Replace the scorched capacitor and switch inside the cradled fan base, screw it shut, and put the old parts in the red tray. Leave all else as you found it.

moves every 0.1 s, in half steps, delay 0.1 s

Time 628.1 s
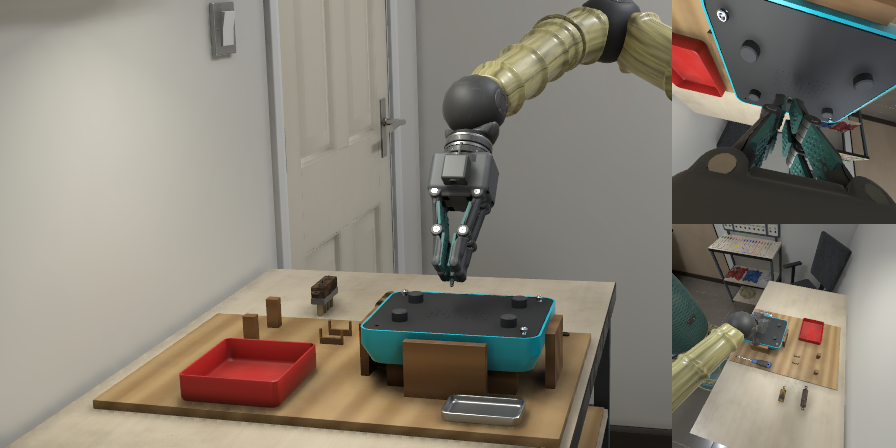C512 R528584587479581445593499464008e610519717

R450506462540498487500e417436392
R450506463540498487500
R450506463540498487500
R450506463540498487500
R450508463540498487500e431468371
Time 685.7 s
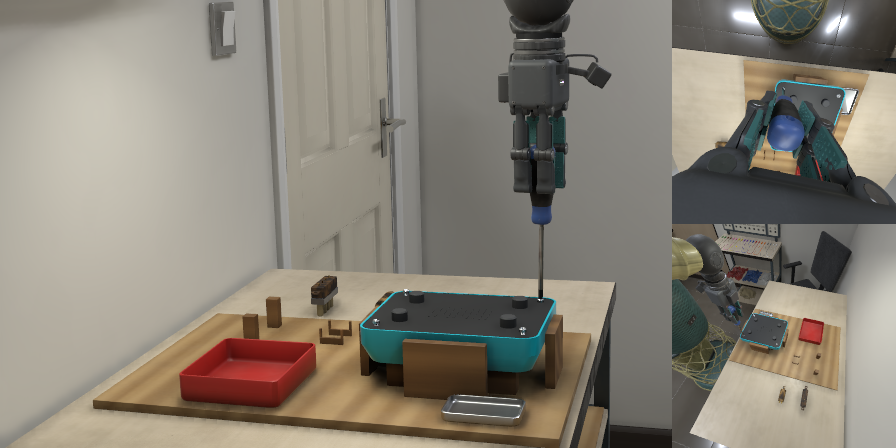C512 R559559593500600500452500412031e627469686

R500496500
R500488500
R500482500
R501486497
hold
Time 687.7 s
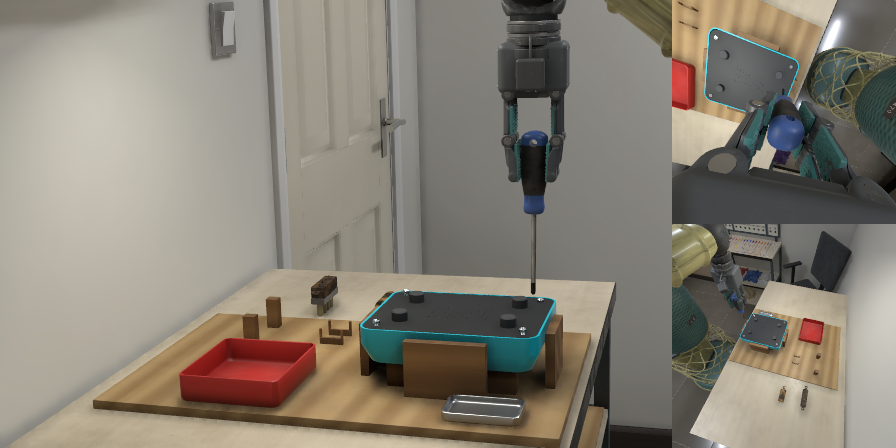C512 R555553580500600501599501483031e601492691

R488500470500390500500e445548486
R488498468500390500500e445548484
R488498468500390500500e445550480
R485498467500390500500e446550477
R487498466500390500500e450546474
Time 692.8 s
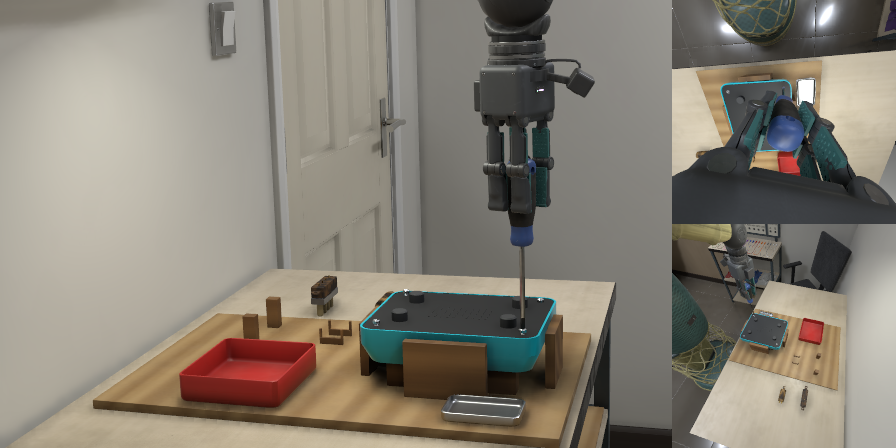C512 R548558561501600499437500422031e617454646

R498506501501610502500
R498506501501572504500e542474434
R498506501503530503500
hold
hold
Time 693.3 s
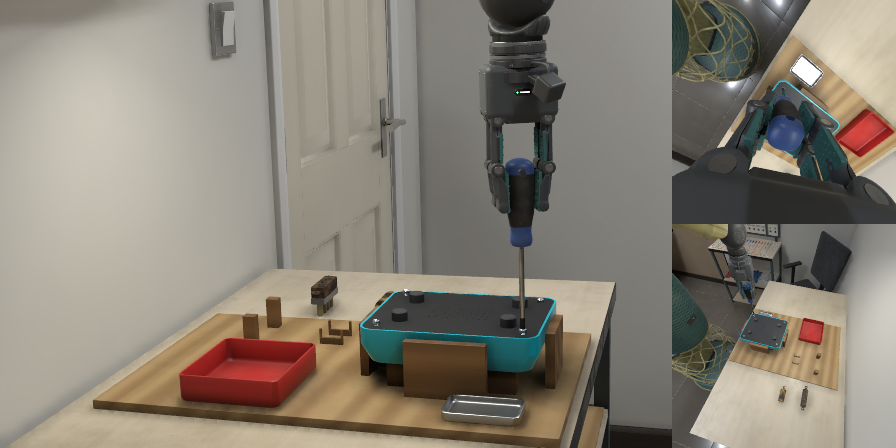C512 R548558560501600499400501497031e629446628

R500492500e500502513
R499480498501492504500e491508537
R500482500501450502500e468522565
R501492502500406500500e443540585
R498498501500386500500e435552590
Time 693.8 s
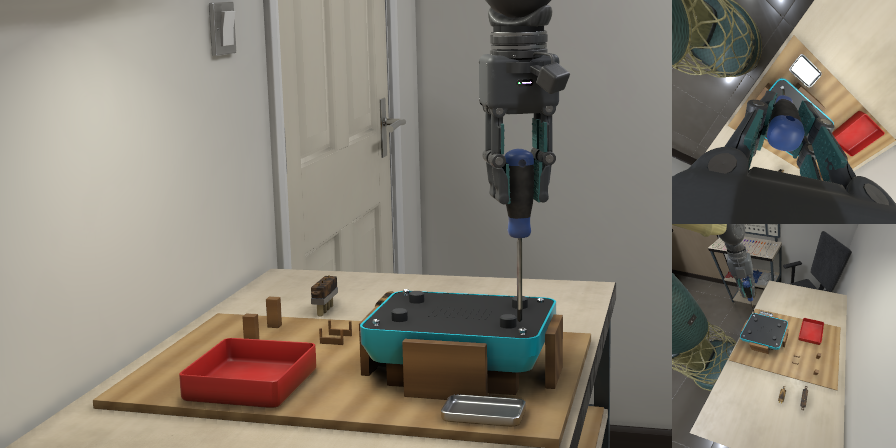C512 R548555560499600500402499482031e626448636

R499498498499384498500
R502498499500382500500e434560576
R502498499500384500500
R500498500500396500500
R499498498500408500500
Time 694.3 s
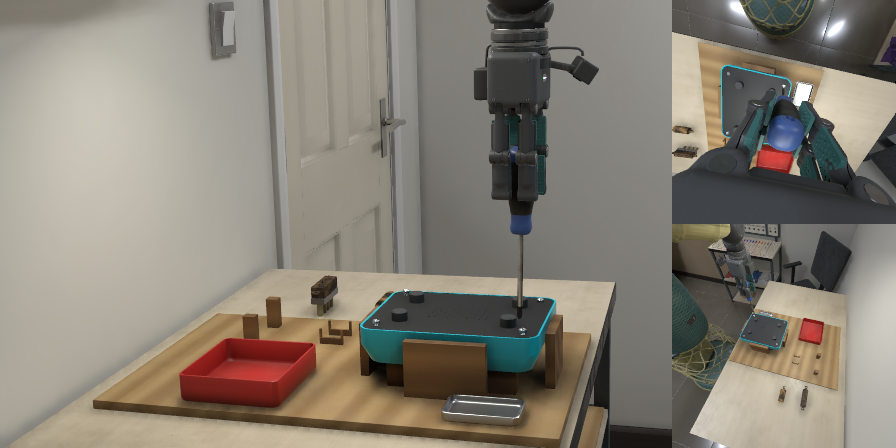C512 R548555561499600500471500404031e609463658

R501498497500408500500
R502498499502396499500e453554538
R500498500500386500500
R500500500500386500500e448566535
R502498499500386500500
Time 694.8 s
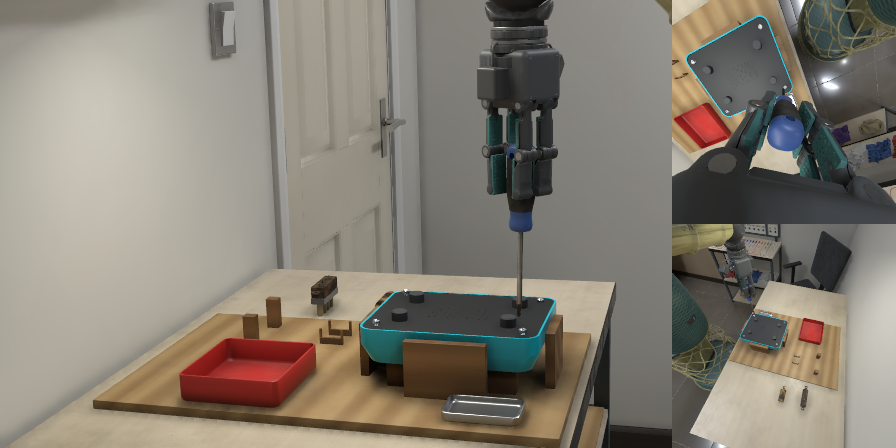C512 R547554561499600500562500421031e597476668

R502498499500386500500e454564525
R502498499500388500500
R499500498500388500500e457562516
R499498498500388500500e458564513
R500498500500388500500e461562510
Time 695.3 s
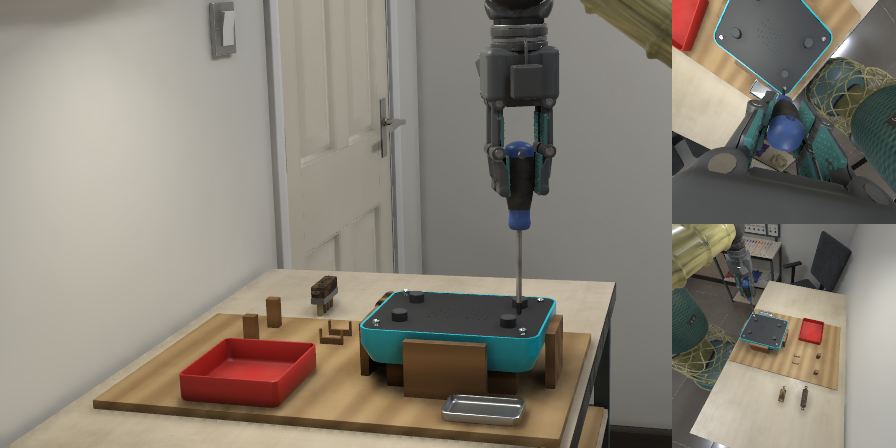C512 R548553561500600500599500516031e585493675

R502498499500388500500e463558508
R502498499501388502500e466556505
R501498497501390502500
R501498497500392500500e468554500
R500498500500394500500
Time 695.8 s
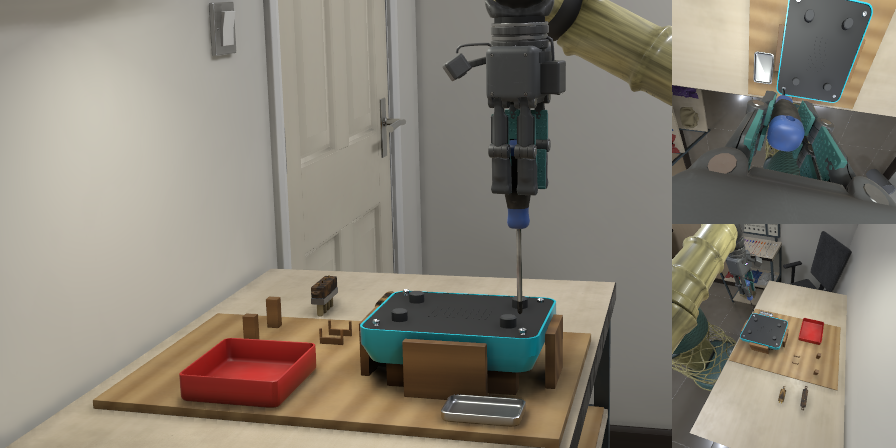C512 R548553561499600500535500594031e576509677

R500500500500392500500e470554497
R502498499500394500500e471554495
R502498499500410500500
R500500500500450500500
hold
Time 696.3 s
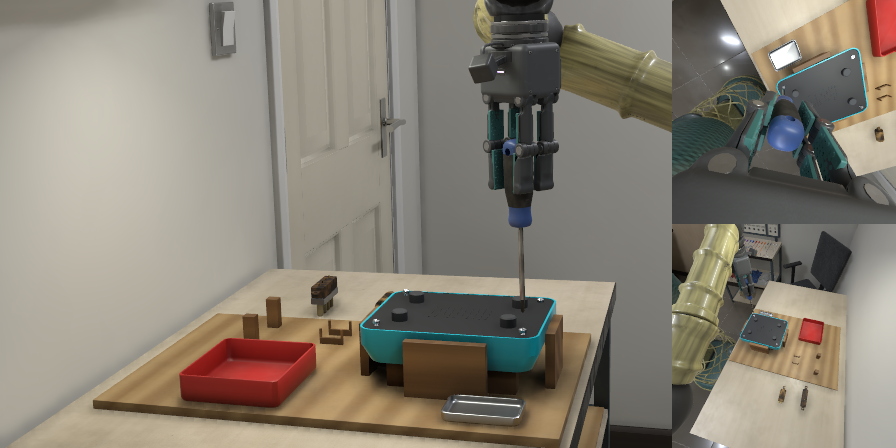C512 R548552561500600500443500582031e569522676

hold
R500506500
R500514500e508488504
R500518500e510484505
R502516499e510484505
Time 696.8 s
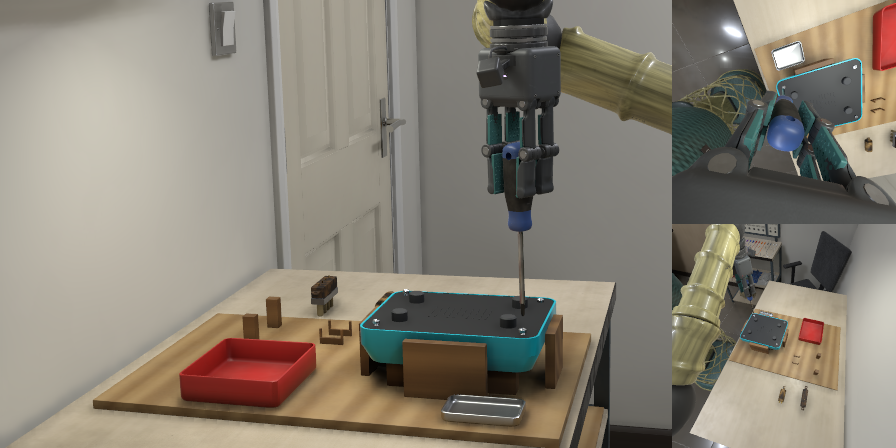C512 R548554561500600500438500579031e569522677

R500516500
R500512500
R500510500
R500506500500508500500
R502504499502546499500e510478499
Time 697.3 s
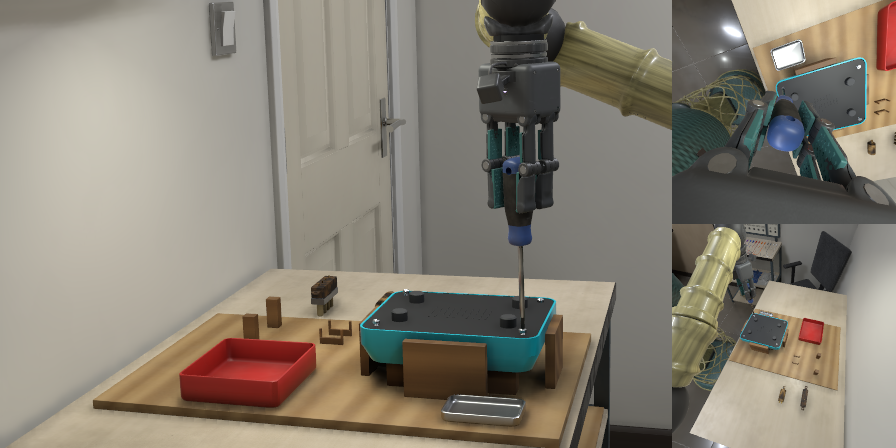C512 R548558561500600500438500579031e570521678

R501504497502586499500e518460498
R501504497502604499500
R501504497500608500500e527448498
R501504497500608500500
R501504497500608500500e530448495
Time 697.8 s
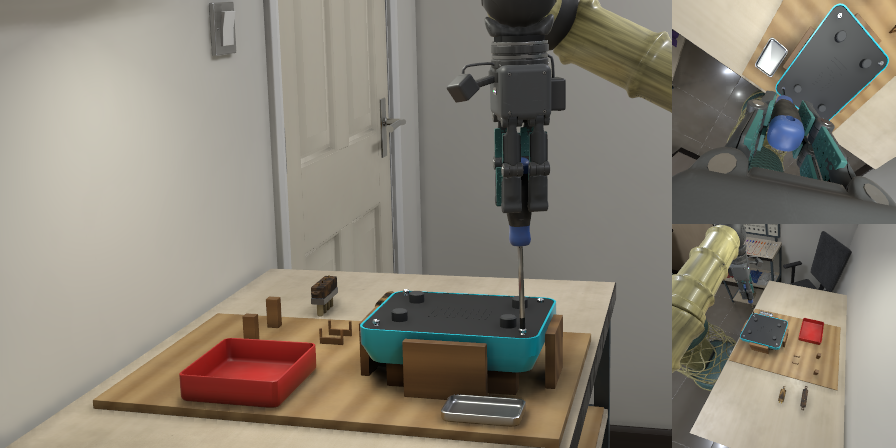C512 R548558561500600500497500600031e575510678

R501504497500608500500
R501504497500610500500e532444490
R499504498500614500500e534444487
R499504498500614500500e536442482
R499504498500614500500e539438477
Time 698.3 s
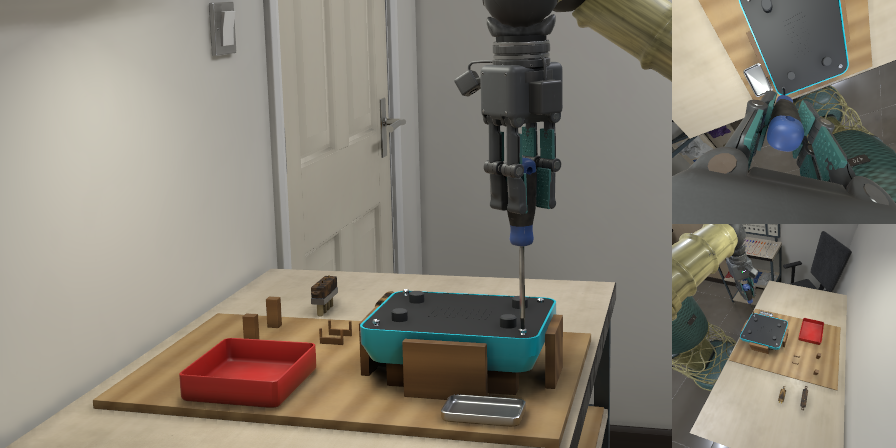C512 R548558561500600500589500545031e584495675

R499504498503614501500e540436473
R499504498502612499500
R499504498502616499500e547434464
R499504498502618499500
R500504500502618499500e552432454
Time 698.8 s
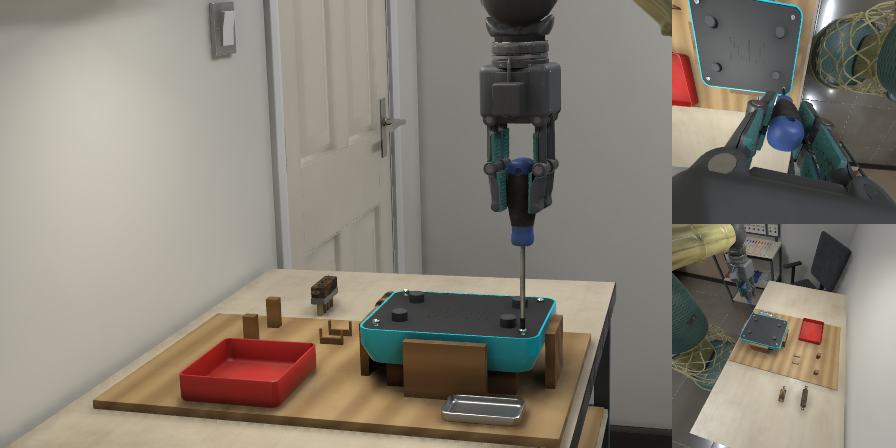C512 R548558560500600500582500443031e596478668

R499504498502616499500e551436450
R499504498502606499500e541452457
R501504497502594499500e534462462
R500504500500594500500
R500504500500606500500e552446439
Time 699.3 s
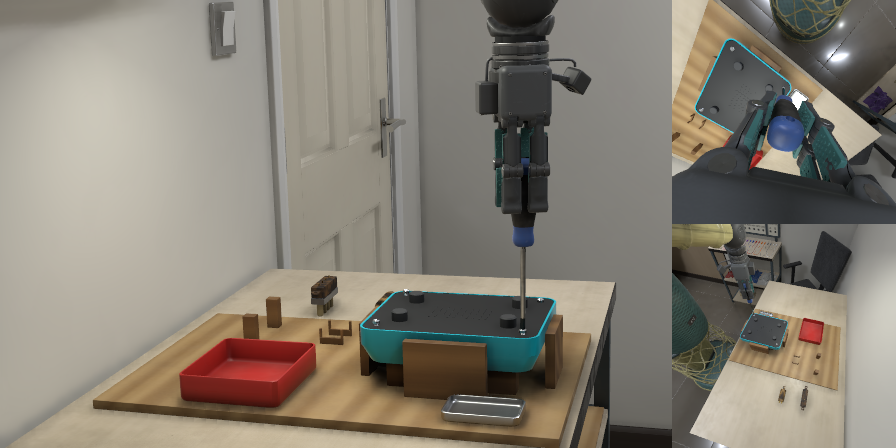C512 R548558560500600500503500400031e608463657

R501504497502614499500
R499504498502618499500e562444413
R500504500502618499500
R501504502503618501500e565454401
R501504502503596501500
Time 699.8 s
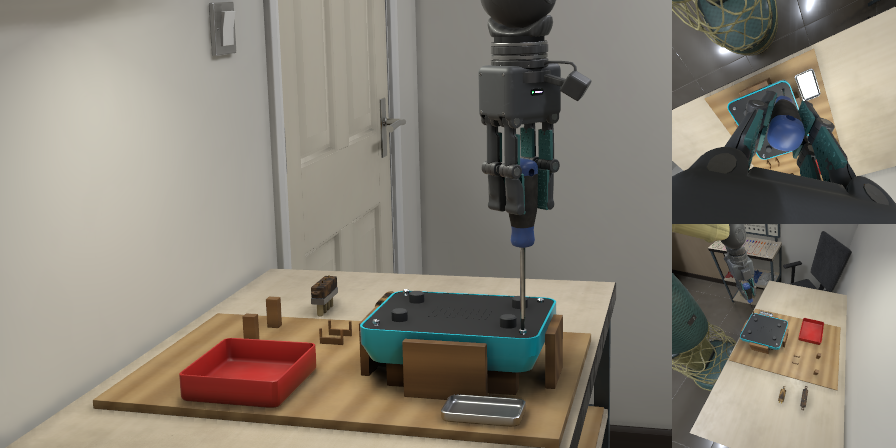C512 R548558560500600499410500456031e624449637

R500504500503550501500
hold
hold
R501490502e499500509
R500480500503490501500e495504525
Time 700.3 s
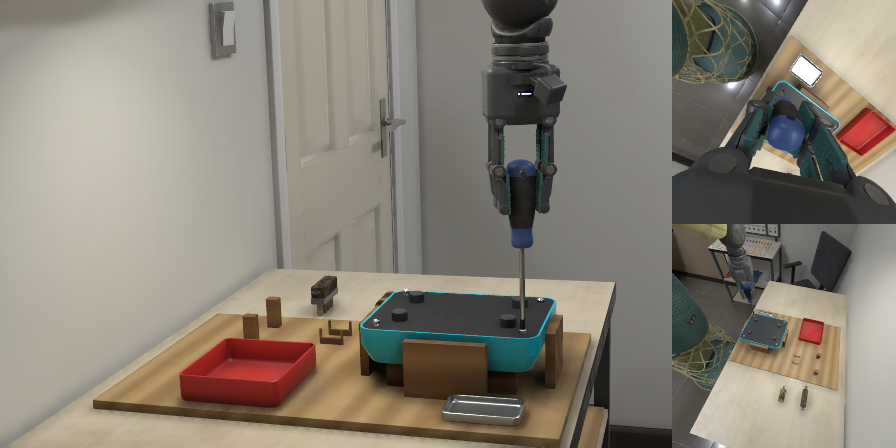C512 R548559560500600499400500499031e631445626

R500482500502450499500e472518555
R500492500500406500500e445536585
R498498501499386498500e436546594
R500498500499380498500
R499496498500380500500e434558582
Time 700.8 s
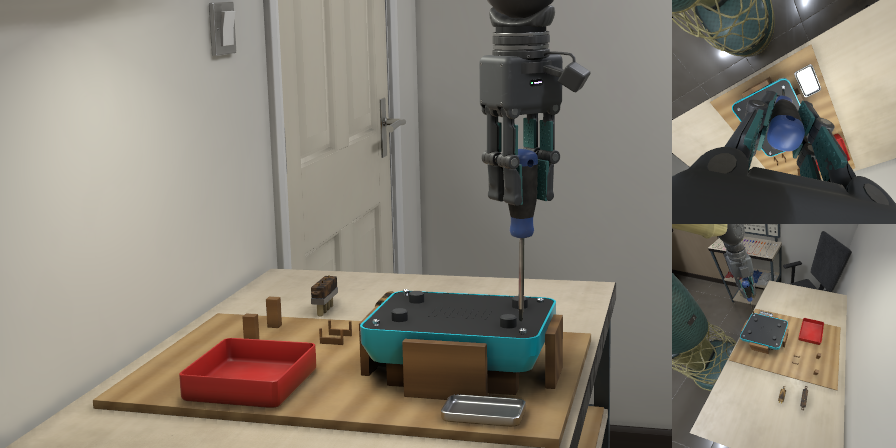C512 R548556561500600500417500444031e621451643

R499496498500384500500e434562576
R500498500500382500500
R500500500500382500500e441566559
R502498499500382500500
R500498500502382499500e441568546
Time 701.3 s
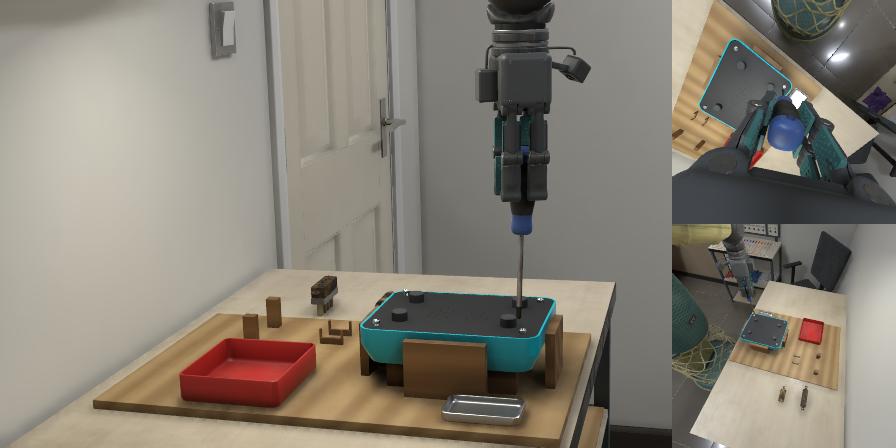C512 R548555561499600500515500401031e605468662

R500498500502386499500
R499500498500388500500e450564533
R499498498499388498500
R500498500500388500500e455564525
R500498500500388500500
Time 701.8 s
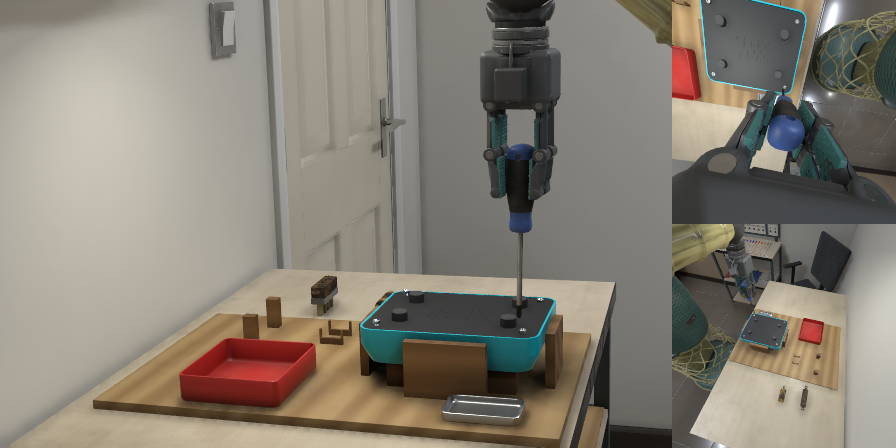C512 R548554561499600500591501458031e591485672

R502498499500388500500e459562515
R502498499500388500500
R500500500500388500500e463562510
R500498500500388500500e464562505
R500498500502390499500e465556503
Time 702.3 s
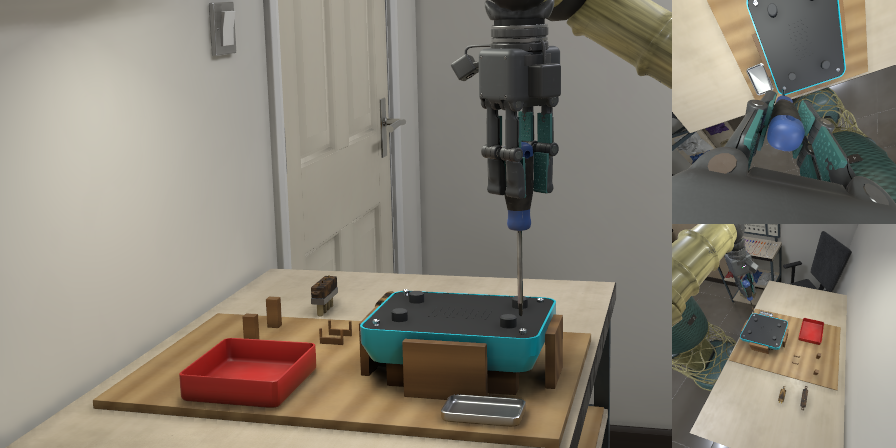C512 R548554561499600500574500567031e580502676

R500498500501392502500
R500498500500394500500e471552501
R500498500500394500500e470556497
R499498498500392500500e471554495
R501498497500398500500
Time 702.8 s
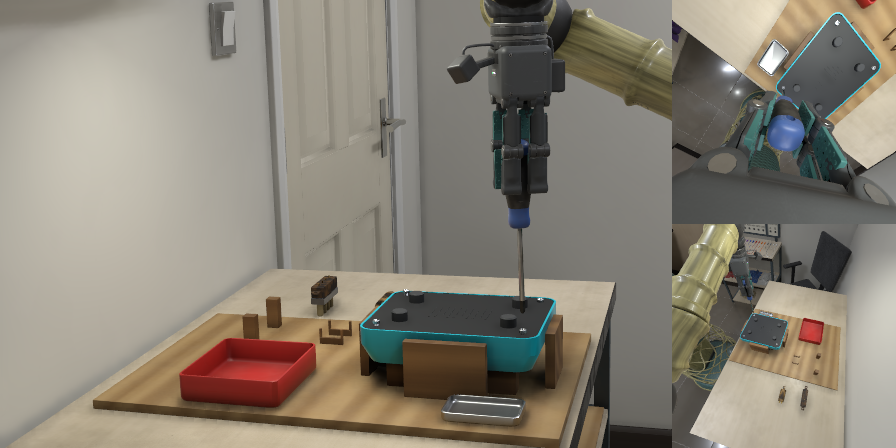C512 R548553561500600500492500600031e572517677

R502498499500438500500e484530497
R500500500500478500500
hold
hold
R500506500e507490502
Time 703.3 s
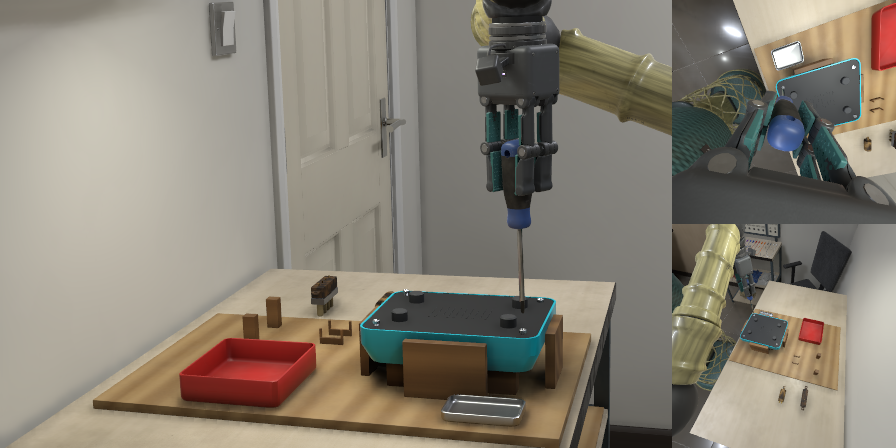C512 R547553561500600500438500579031e568524676

R500514500e510484505
R500516500e510482505
R500516500e510484505
R500516500
R500512500
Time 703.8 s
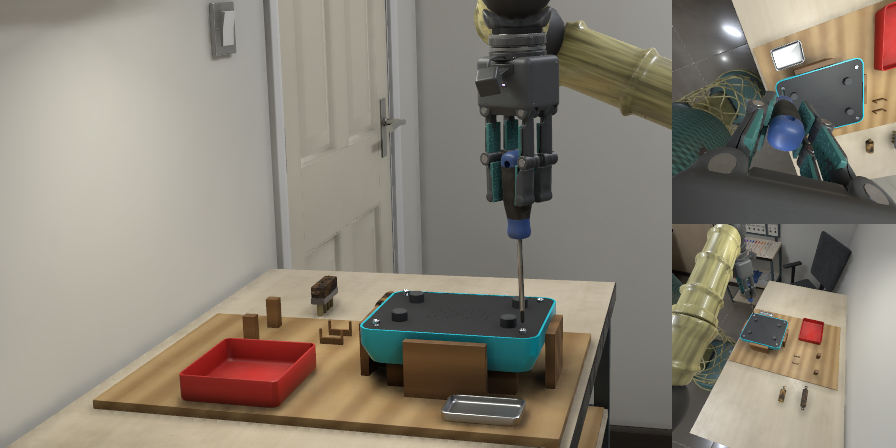C512 R547557561500600500438500579031e570520677

R500510500
R500508500500508500500
R502506499503546501500e508480499
R502506499502586499500
R502506499502604499500e525450498
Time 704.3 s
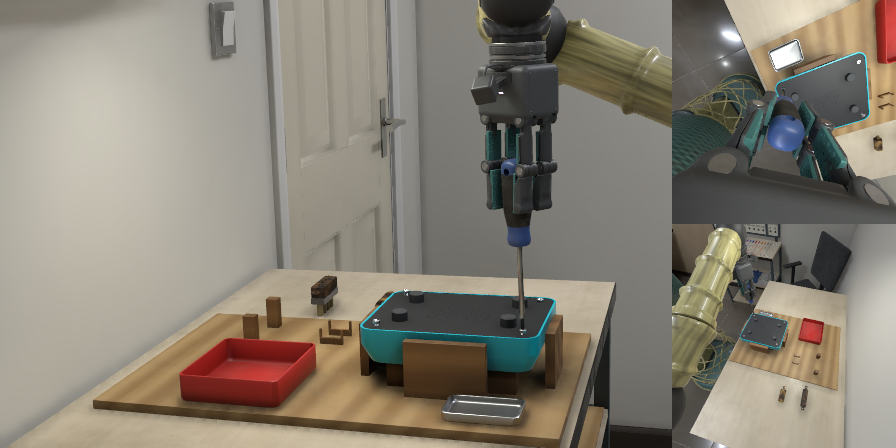C512 R547558561500600500450500587031e571519678

R502506499502608499500
R502506499500608500500e528448495
R501506497500608500500
R501506497500608500500e529448491
R501506497500608500500
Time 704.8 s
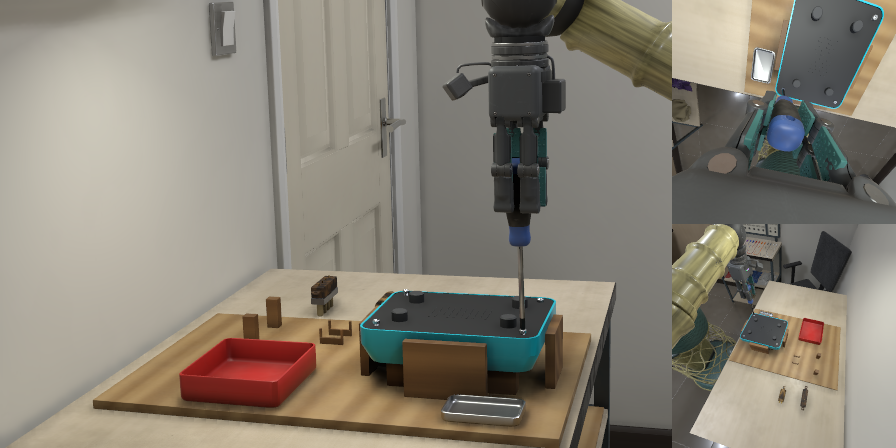C512 R548558561500600500546500589031e579504677

R501506497500608500500e534446487
R501506497500612500500e535446485
R499506498500614500500
R499506498500612500500e540438474
R501506496503614501500e541438470
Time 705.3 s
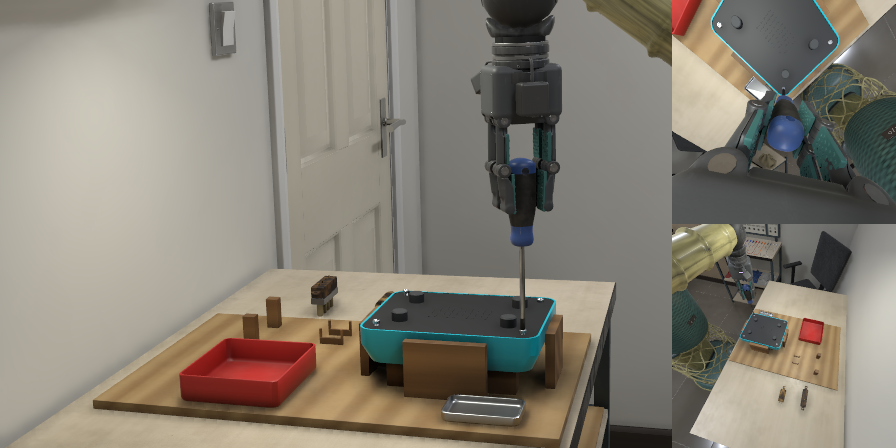C512 R548558561500600500600500506031e588489673

R501506496503616501500
R499506498502618499500e550432459
R499506498500620500500e551434456
R499506498500616500500e551434450
R499506498500608500500e542448455
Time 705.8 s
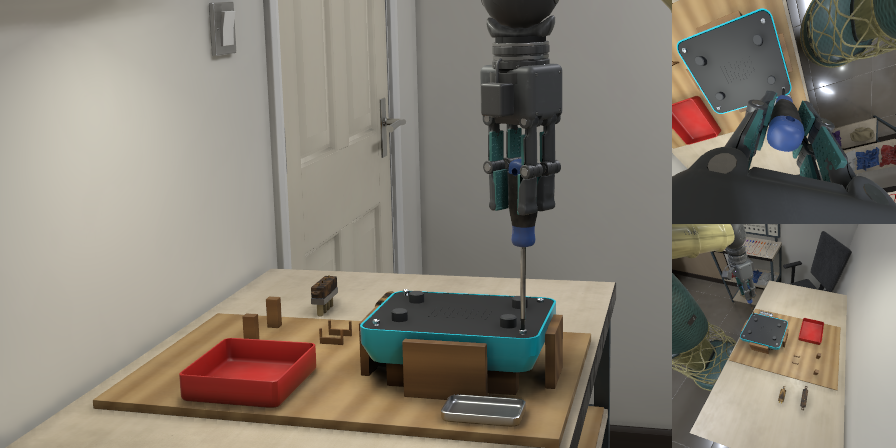C512 R548558560500600500552500415031e601471664

R501506497502596499500e534462462
R499506498500594500500e538460456
R500506500500604500500e549450442
R499506498500616500500
R499506498500620500500e564442412
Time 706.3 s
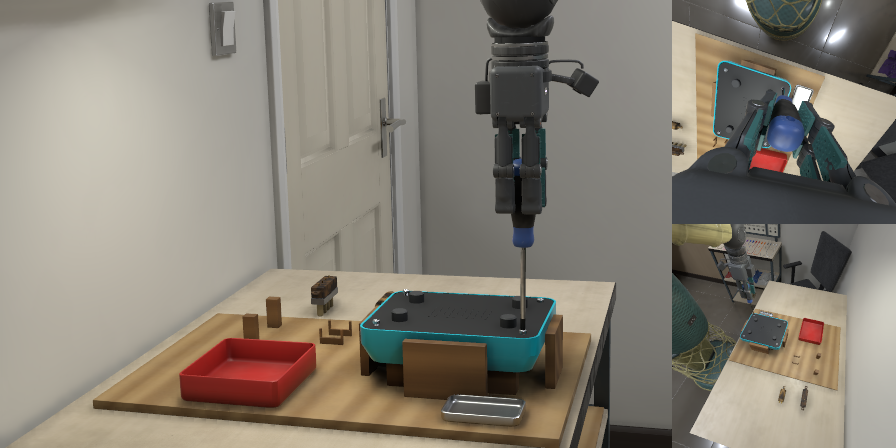C512 R548558560500600500470500405031e613458651

R499506498503618501500e565448408
R500506500503618501500
R501504502501600502500e557464410
R501504502503556501500
R499504503503518501500
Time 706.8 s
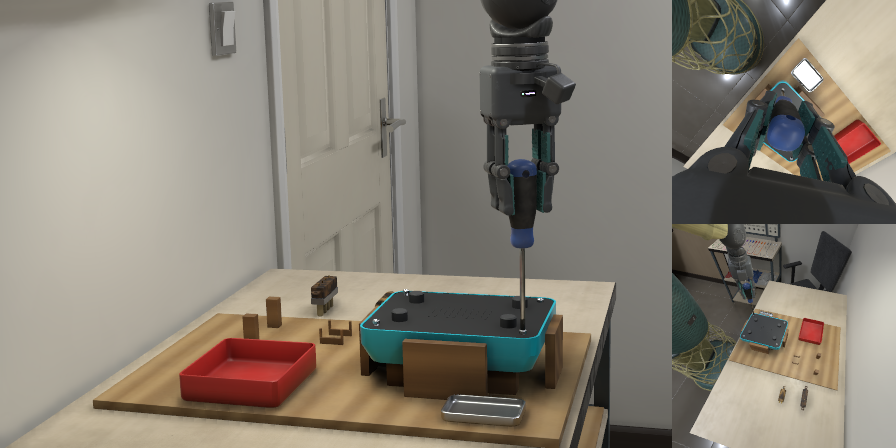C512 R548559560500600499401500483031e629445628

R499504503
hold
R500500500
R500490500e497502509
R498482501502480499500e486510536
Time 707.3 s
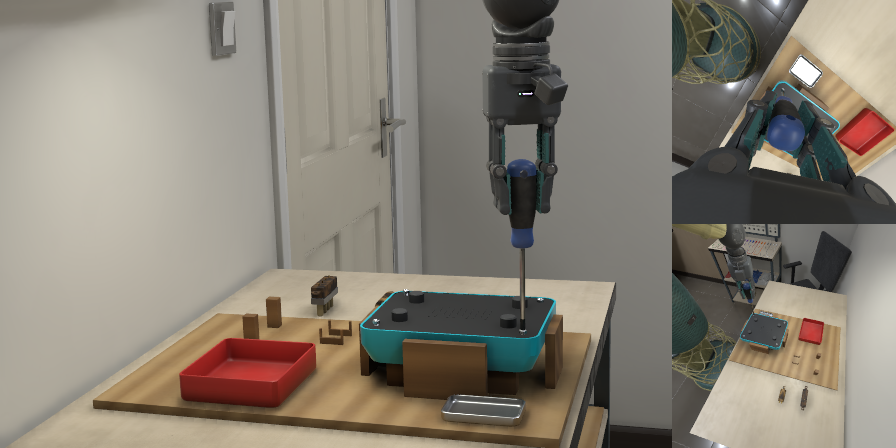C512 R548558560499600499400499499031e631445626

R500486500500436500500e463524569
R500494500500398500500e443540590
R498498501499384498500
R498498501499384498500e433554587
R500496500500382500500e432560583
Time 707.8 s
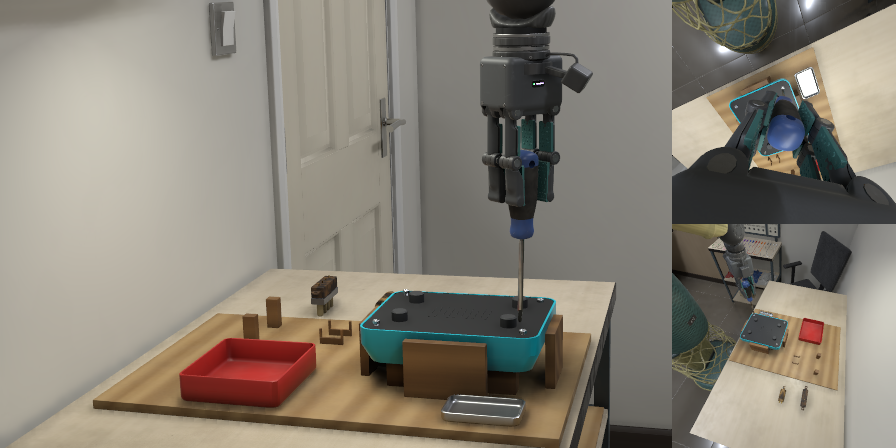C512 R548556560499600500415499447031e620452643

R500498500500382500500
R500498500500382500500e438564562
R499498498500382500500e439568558
R500498500500384500500e443566550
R500498500500384500500e445566543
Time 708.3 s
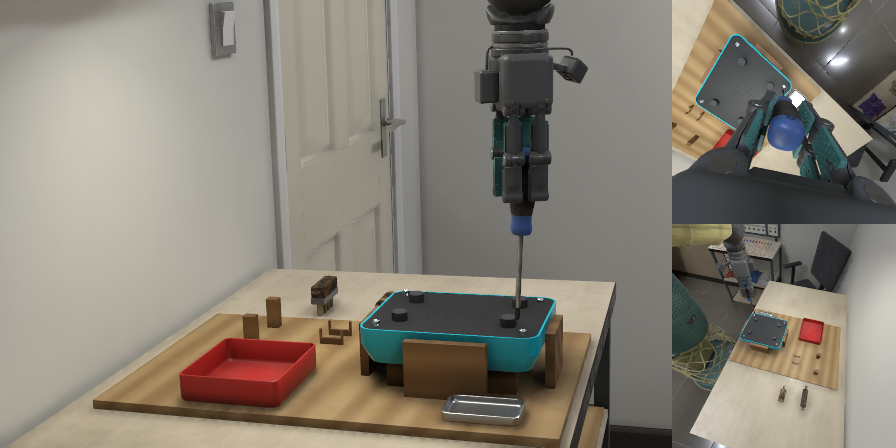C512 R548555560499600500522500402031e603469663

R500498500500386500500
R500500500500386500500e453564530
R501498497500386500500e452566526
R500498500500388500500e454564521
R500498500500388500500e459562517
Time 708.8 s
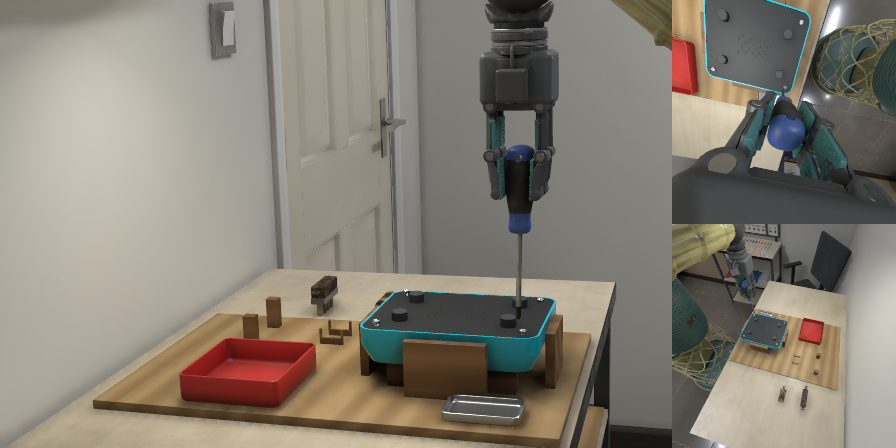C512 R547554561499600500596501474031e590486672

R499498498500388500500e460560513
R499498498500388500500e461558510
R500498500500386500500e463558510
R500498500501390502500e466558507
R500498500501392502500
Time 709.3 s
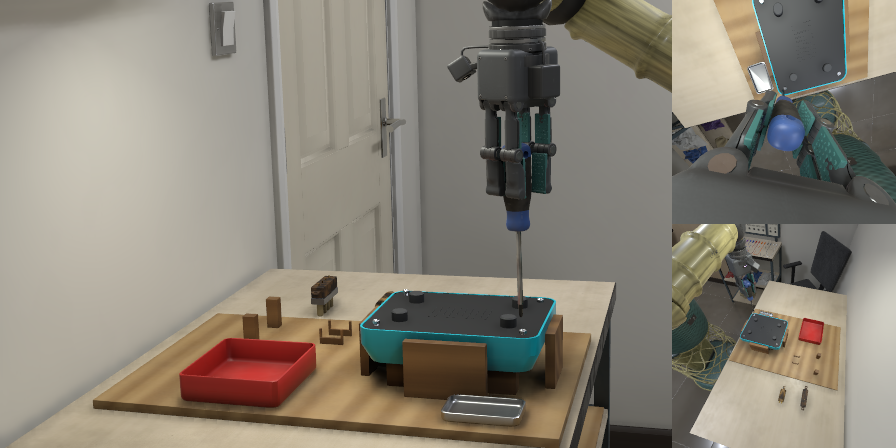C512 R547554561500600500570500571031e579503676

R502498499500392500500e471552501
R502498499500392500500e468556500
R500500500500392500500e470554497
R498498501500392500500e473550494
R499498498500408500500
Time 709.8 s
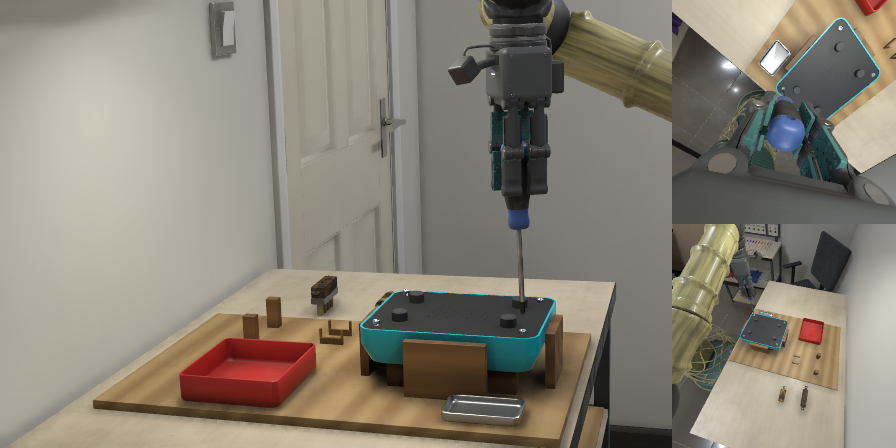C512 R547553561500600500476500597031e571517677

R500500500501450502500e488524495
hold
R502500499
hold
R499502498
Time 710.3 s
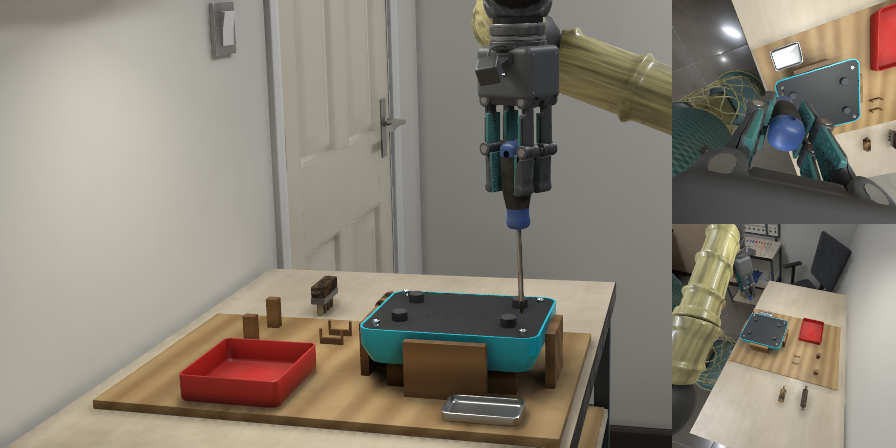C512 R547553561499600500438499579031e568523676

R500508500e505492503
R500514500e510482505
R500516500e512480505
R500518500499500498500e509486503
R500516500e503498503
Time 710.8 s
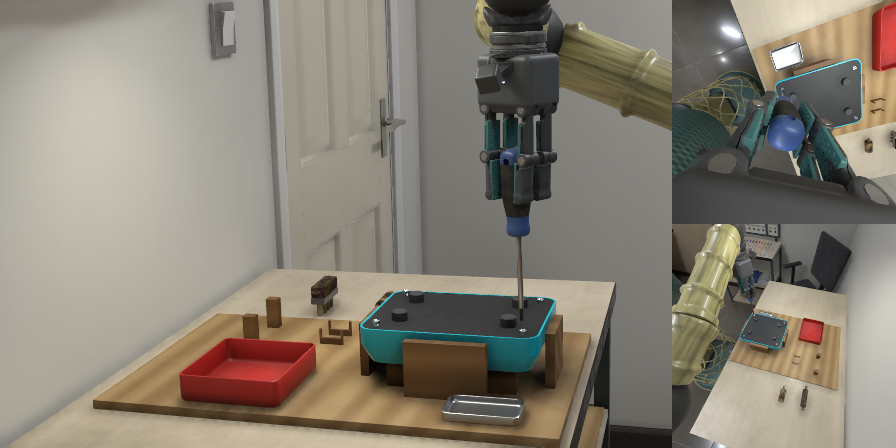C512 R547556561499600500438499579031e570521677

R500512500
R500508500
R500506500502518499500
R500506500502558499500e513472500
R501506502502592499500e521458500
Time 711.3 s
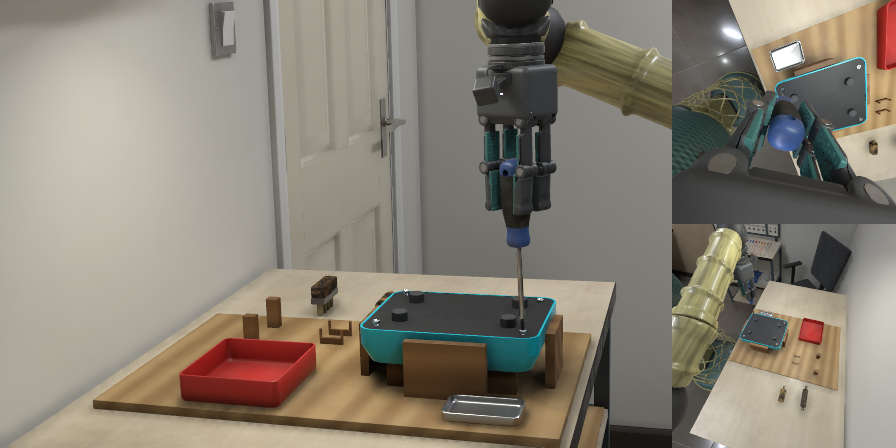C512 R547559561500600499440501580031e570520678

R503506501502606499500e525452500
R503506501502610499500
R502506499502610499500e530446495
R502506499502608499500
R502506499500608500500e531446492
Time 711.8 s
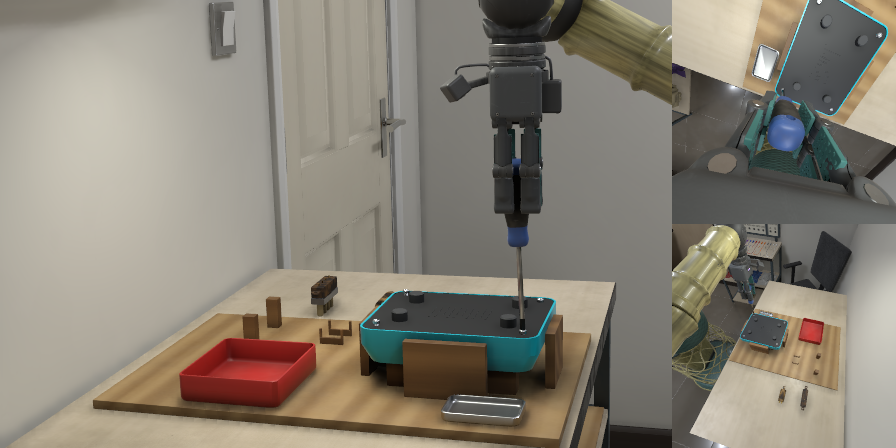C512 R547559562500600500523500597031e578506678

R504506499500608500500e531448492
R503506497500610500500
R503506497500612500500e536442482
R501506497500614500500
R501506497500614500500e540438474
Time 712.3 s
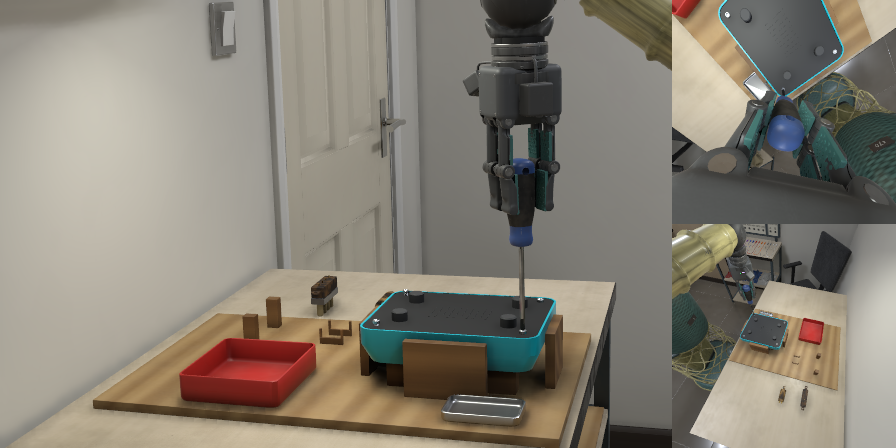C512 R548559561500600500598500521031e587491674

R501506497502612499500
R501506496502616499500e544434461
R501506496502620499500e549436455
R501506496502618499500e551434450
R501506497502614499500e552436446
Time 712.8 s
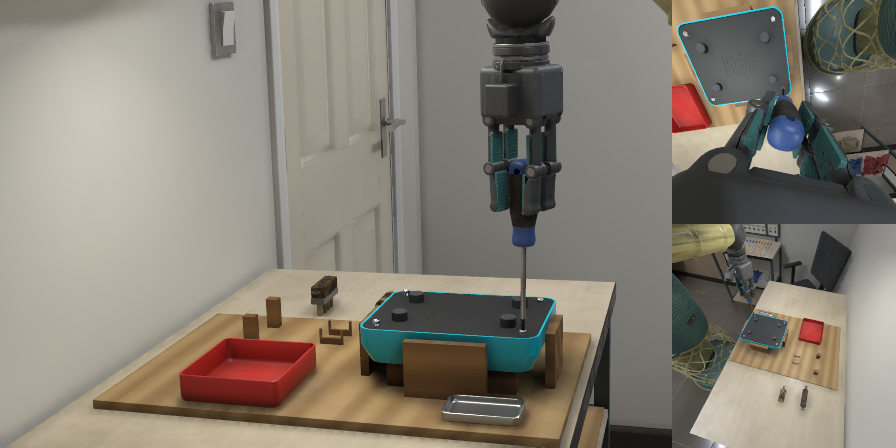C512 R548559561500600500564500423031e599473666

R499506498503604501500e537454459
R499506498502592499500
R497506499500596500500e542454449
R499506498500608500500e554446432
R501506497503618501500e562442417
